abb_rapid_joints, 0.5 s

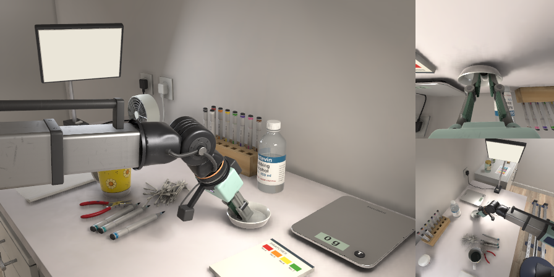R joints 11 84 69 98 8 -50 -13, 792 -122 24, 57 -1 -82, 2 100 0, 17. Torso joints 535. Camera 280 -613 422, 62 72 -32, 76 -65 -1
MoveAbsJ [11.1,84.1,68.7,97.7,7.6,-49.9,-13.1], vmax, fine, tool0;
g_MoveTo 17.0;
Set_torso [535.2];

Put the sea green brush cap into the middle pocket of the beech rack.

MoveAbsJ [11.1,84.0,68.1,97.1,7.6,-49.8,-13.1], vmax, fine, tool0;
g_MoveTo 9.9;
